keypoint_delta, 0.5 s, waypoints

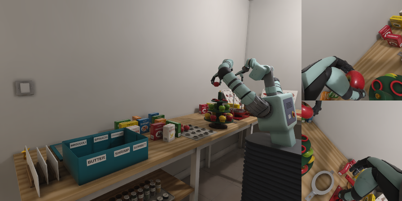R 844 67 1725, 0 100 0, -65 0 76, 51, tips 12 7 104, 18 71 105, 4 71 105. L 598 85 1620, -1 100 0, 66 0 -75, 45, tips 13 -8 105, 18 -64 105, 3 -66 105. Base. Camera 479, 0 15 99, 100 -1 0

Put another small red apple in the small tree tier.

R500500500502500496496500503t500499500i500500500m499500500 L563580515491500511511501489t500488499i500507499m500505499 B500500500
